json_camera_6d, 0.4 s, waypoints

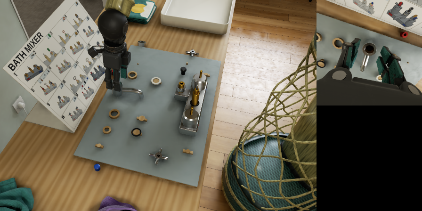R -148 -93 988, -7 62 78, 25 -75 61, 55. Camera 797, 0 -63 -78
{"arm": {"position": [-0.148, -0.093, 0.988], "rotation": [-0.965, -0.242, 0.103, 0.253, -0.748, 0.614], "gripper": 0.055}}

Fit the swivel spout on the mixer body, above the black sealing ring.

{"arm": {"position": [-0.150, -0.070, 1.017], "rotation": [-0.963, -0.251, 0.102, 0.260, -0.748, 0.611], "gripper": 0.055}}
